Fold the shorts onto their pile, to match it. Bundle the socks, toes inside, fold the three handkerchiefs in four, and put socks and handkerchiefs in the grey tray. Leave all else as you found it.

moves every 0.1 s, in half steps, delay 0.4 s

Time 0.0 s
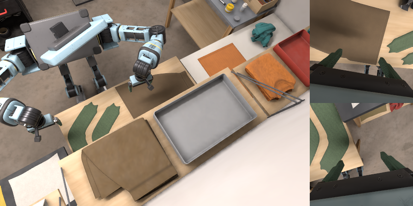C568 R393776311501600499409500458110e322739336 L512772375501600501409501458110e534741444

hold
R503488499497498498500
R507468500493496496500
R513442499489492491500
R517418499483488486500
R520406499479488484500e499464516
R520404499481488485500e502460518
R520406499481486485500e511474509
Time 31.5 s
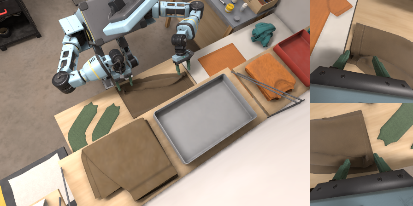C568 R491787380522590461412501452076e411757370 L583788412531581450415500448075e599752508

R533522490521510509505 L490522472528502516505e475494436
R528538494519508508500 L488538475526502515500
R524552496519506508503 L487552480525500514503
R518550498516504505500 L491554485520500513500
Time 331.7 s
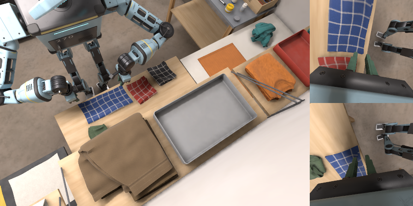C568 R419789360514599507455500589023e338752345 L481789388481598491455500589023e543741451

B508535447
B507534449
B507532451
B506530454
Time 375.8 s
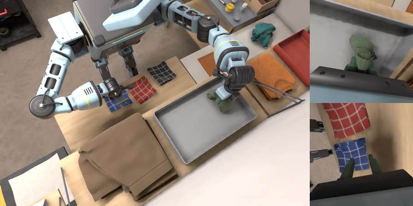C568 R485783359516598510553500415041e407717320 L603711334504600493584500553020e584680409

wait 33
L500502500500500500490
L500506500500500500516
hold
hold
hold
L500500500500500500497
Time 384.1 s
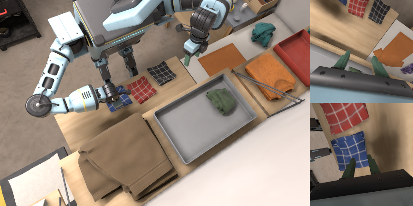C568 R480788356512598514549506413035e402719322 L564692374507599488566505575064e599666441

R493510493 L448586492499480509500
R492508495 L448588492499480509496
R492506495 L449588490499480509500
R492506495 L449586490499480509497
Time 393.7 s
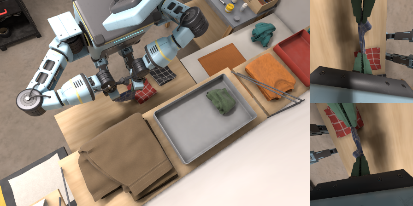C568 R480766356518598503544495410003e400708322 L502766367484598490476505597003e564666404

R564460487494502498500 L566462483494496498500
R568454484492502497500 L569454483494496498500
R566450483493502496500e561466494 L567450482492496497500
R561444483493502496500e552460498 L560444482492498497500
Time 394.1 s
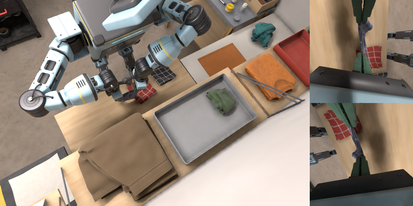C568 R485763355519598502544494410003e404707321 L507763366484598489475507596003e567665406

R554440483492502497500 L554440483494496498500
R549436484492502497500 L550434482492496497500
R543430485493502496500 L544430484493496496500
R538426486495500497500 L536426485495494497500
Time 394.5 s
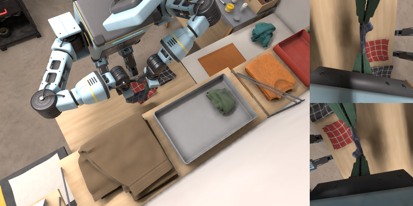C568 R500752352521598497542488410003e418701318 L522752362486598483472513595003e577662416

R533424486495500497500 L532424488495494497500
R529422488494500498500e525454514 L530422486494496498500
R528422490494500498500e522452514 L528422487494496498500e517500525
R527420489493500496500 L524420489495496497500e518506516
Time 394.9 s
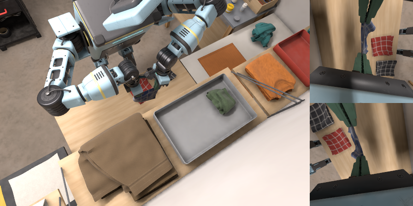C568 R510737348523597491541482410003e427693319 L532737358489597478469518593003e584658426

R523422486495500497500 L524422489497494498500e514506512
R522418485495500497500 L522420485494494498500e508502510
R520420484492500497500 L520422484492496497500e504502505
R519418486491498496500 L518420488493496496500e499498502
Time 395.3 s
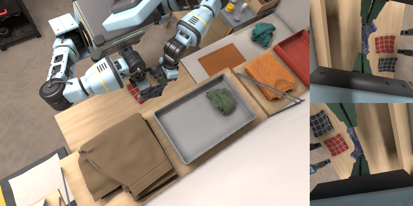C568 R517720346525596488540478411003e433683322 L539720356491596473466523591003e587656433

R518420488491498496500 L515420488491494496500e497498498
R514420485491498496500 L513418487491494496500e495496497
R513418487490498493500 L512418489491496496500e491496492
R514416485490498493500 L510418488490496493500e487494491
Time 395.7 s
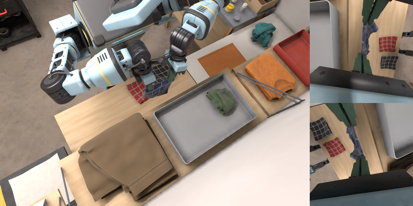C568 R521702343527595483540473413003e437674326 L543702353494595468463527589003e589656435

R515420484489496495500 L514420485490494493500e484494487
R521424475487496494500 L521426478487494494500e482488491
R530438465484496492500 L528440468486492493500
R541460448484492492500 L535460454484490492500
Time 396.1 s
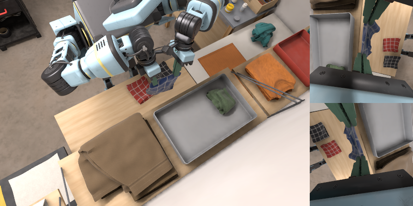C568 R524683340531592477540465415003e440666331 L546683350498592462461535585003e587656434

R547478432484490492500 L542478439484490492500
R548492426487492491500 L547492432486492493500
R547496428488494492500 L543496435487492494500
R537498443492494495500e524504504 L534496448492494495500
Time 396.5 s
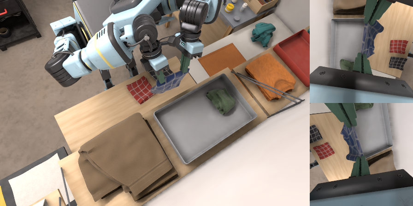C568 R530668334536588469542455421003e444659336 L552668345505588453458545579003e583653432

R526498460493496496500 L524498463495496497500
R513498480 L512498482
hold
L500500500498500499500
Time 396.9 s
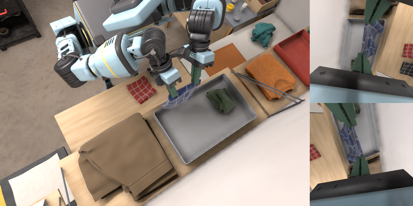C568 R540666318542583464544446428003e451661337 L561666331513583445456554572003e580654426

hold
hold
hold
hold
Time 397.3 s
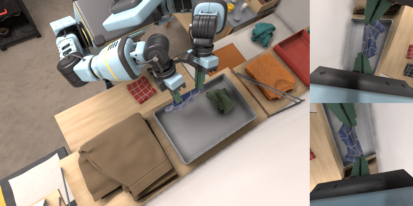C568 R543666315544582463544444430003e453661337 L564666328514582444456556570003e578655423

hold
hold
hold
hold
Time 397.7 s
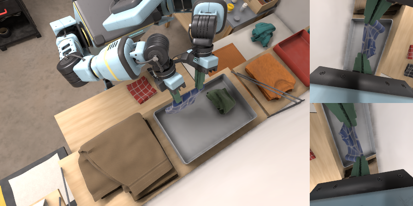C568 R543666315544582463544444430003e453661337 L564666327515582444456556570003e578655424

hold
hold
hold
R502510497 L502510497
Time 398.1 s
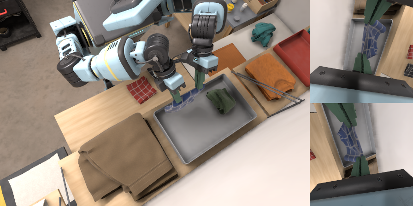C568 R543666315544582463544444430003e453661337 L564666328515582444456556570003e578655424

R504520493502498501500 L504520493
R509532487 L509532487502500501500
R512540482502500501500 L510540480503500502500
R513544477503502502500 L513542477503500502500
